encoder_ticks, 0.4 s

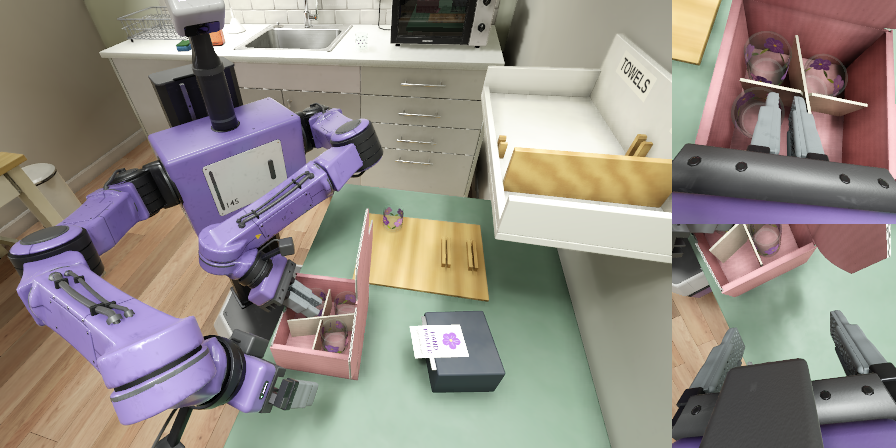R joints 110 30 82 52 -12 -119 -53, 615 -178 948, -9 42 -90, 87 47 14, 94. L joints 108 -8 77 85 24 138 79, 481 -49 844, 51 49 -71, 70 -72 0, 14. Torso joints 558. Base. Camera 838 -204 1418, -62 39 -68, 58 82 -6
3300,2387,2980,2645,1908,699,1441,94,3282,1954,2928,3012,2324,3623,2942,14,558,0,0,2048

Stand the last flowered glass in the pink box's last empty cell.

3300,2388,2980,2646,1907,699,1441,94,3309,1957,2937,3011,2338,3635,2922,14,558,0,0,2048
